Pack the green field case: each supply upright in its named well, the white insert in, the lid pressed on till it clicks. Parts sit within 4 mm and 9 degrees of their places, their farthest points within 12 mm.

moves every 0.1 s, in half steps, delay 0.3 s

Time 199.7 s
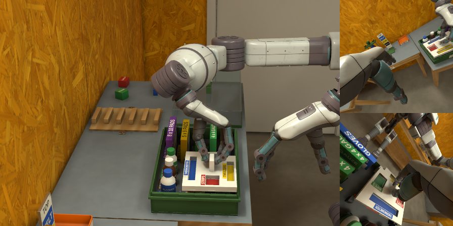C526 R528697579499594467600499495008t522543653i530571654m506571654e549660692 L566660503501600500600499504119t521514652i530370654m506370654e686656461

R500508500
R500508500
R500506500
R500502500
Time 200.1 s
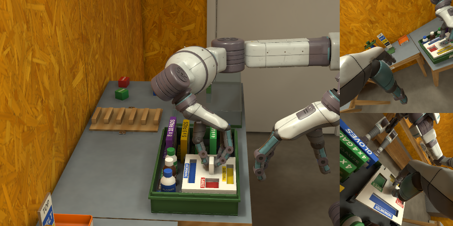C526 R528699579499594467600499495008t522543653i530571654m506571654e549662692 L565660504501600500600499504119t521514652i530370654m506370654e686656461

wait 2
R500502500t501511497i500493498m500496499
Rt500499500i500499500m500499500
Ri500501500m500501500
hold
Rt500500499i500501500m500501500
Ri500501500m500502500
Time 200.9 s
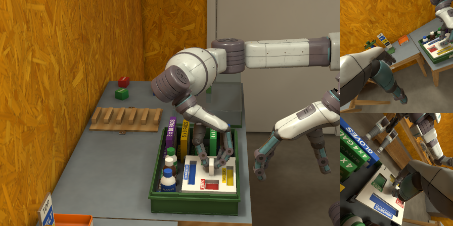C526 R528700579499594467600499495009t522542653i530572655m506572655e549663693 L566660504501600500600499504119t521514652i530370654m506370654e686656461

Rt500496500i500506500m500506500
Rt500494501i500508500m500508500
Ri500506500m500506500
Rt500498500m500502500
hold
